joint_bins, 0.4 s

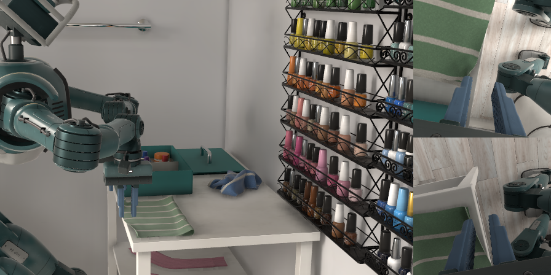R joints 81 72 -89 141 -97 87 -23, 289 -243 768, -1 0 -100, -100 -3 1, 18. L joints 73 20 -85 126 75 -99 11, 289 22 756, 3 0 -100, -100 5 -3, 25. Torso joints 235. Base. Camera 128 -1768 1273, 22 95 -20, 98 -22 2

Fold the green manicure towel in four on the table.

147 151 148 116 160 149 22 42 138 111 128 98 140 134 43 139 128 128 128 128
